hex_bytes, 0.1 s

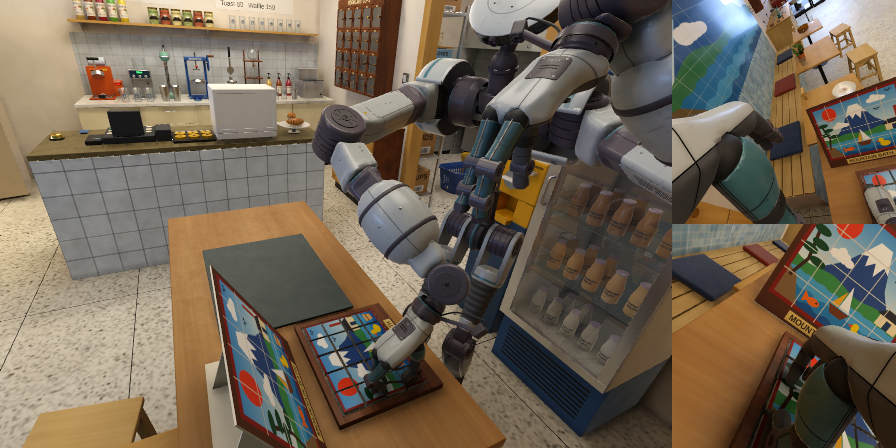R 152 646 500, 0 100 1, -91 0 -41, 23, tips 25 28 134, 25 87 135, 9 55 79. L 220 161 421, 0 100 0, 75 0 66, 119, tips 22 14 152, 30 -130 154, 6 -130 154. Base. Camera 666, 2 47 88, 100 -5 0

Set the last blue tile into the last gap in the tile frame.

800800805800800800CDA8007E68077FF819807800800800800800800800800800000800800800800800800800800800800800800
